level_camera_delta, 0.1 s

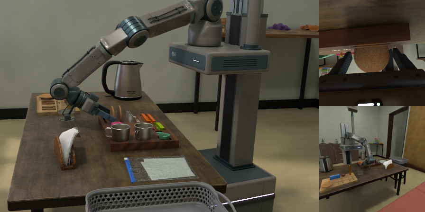R -179 462 1577, 84 50 22, -26 0 97, 92. Base. Camera 512, 1 26 97, 100 -4 0

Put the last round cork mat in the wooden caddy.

R500487501 B500500500
